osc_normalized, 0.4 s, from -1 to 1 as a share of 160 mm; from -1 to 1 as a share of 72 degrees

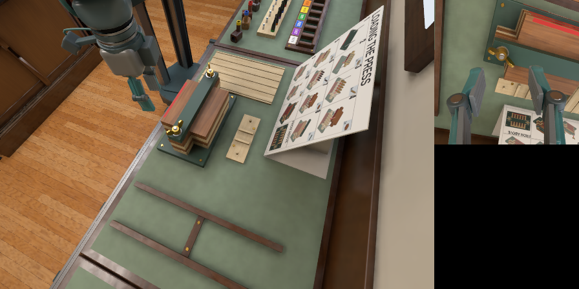R 703 -528 259, 0 0 -100, -63 78 0, 46. Base. Camera 1015 -627 580, -34 30 -89, 73 69 -4

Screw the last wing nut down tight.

done
